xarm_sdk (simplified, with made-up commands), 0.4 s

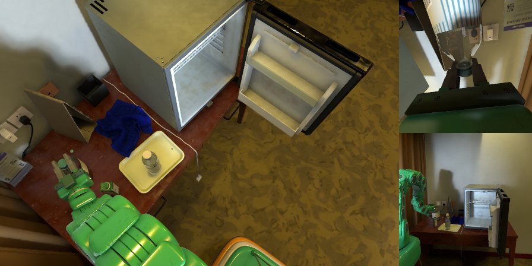R 852 17 195, 95 -29 -7, 29 96 0, 29. Camera 327 -45 1051, 24 -30 -92, -81 -59 -2
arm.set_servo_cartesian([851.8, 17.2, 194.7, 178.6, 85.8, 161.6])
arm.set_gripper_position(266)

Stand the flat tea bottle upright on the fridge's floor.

arm.set_servo_cartesian([831.2, -27.8, 258.3, 179.4, 85.6, 166.7])
arm.set_gripper_position(3)
